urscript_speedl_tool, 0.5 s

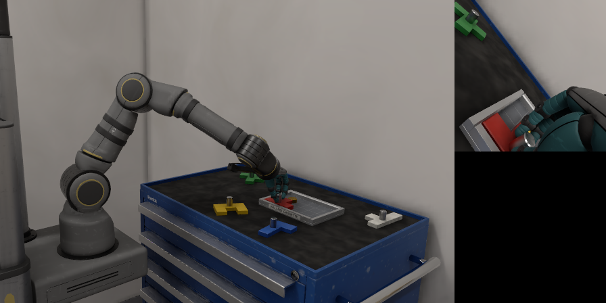R 149 403 1147, 16 97 19, 58 -25 77, 8, tips 12 29 104, 20 49 105, 5 50 105. Base. Camera 437, 1 24 97, 100 -3 0

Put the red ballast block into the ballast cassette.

speedl(in_tool([0.000, 0.000, 0.000, 0.00, 0.00, 0.00]), a=5)
rq_move(192)
set_thumb([-0.005, -0.044, 0.013])
set_index([0.005, 0.028, 0.006])
set_middle([0.001, 0.029, 0.009])
set_base([0.000, 0.000, 0.000])
